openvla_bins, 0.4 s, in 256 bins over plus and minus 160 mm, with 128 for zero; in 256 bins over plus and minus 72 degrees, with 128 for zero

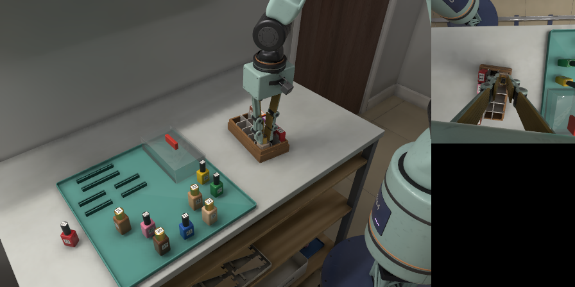R 150 -30 1179, 2 77 64, -88 32 -36, 23. Base. Camera 827, -2 -77 -64

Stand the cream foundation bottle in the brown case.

128 126 126 128 128 128 48 128 128 128
